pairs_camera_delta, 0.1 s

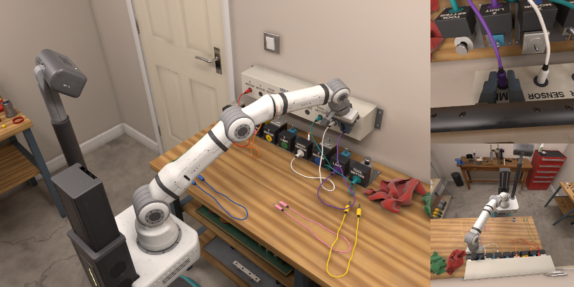R 501 -55 1553, 38 55 74, -69 -37 62, 15. Base. Camera 1110, -9 -80 -59

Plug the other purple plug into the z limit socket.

position x=-2 y=+0 z=-1 rotation rx=-0.2 ry=-0.3 rz=+0.2 grip=+15 | base forward=+0 left=+0 turn_left=+0.0
